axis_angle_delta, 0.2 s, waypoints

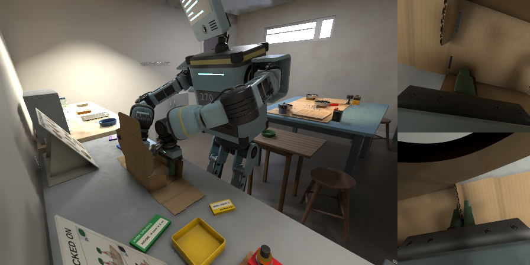R 496 -130 17, 29 -1 -96, -1 -100 1, 3. L 419 55 21, 0 0 -100, 3 -100 0, 0. Base. Camera 771 637 455, -62 -70 -36, -74 67 -4

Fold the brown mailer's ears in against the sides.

right position: -0.3 0.3 -1.4; rotation: 0.43 0.73 0.52 1.5; gripper: 0.4
left position: 0.5 0.6 0.0; rotation: -0.92 0.34 0.20 0.1
base: 0.0 0.0 0.0
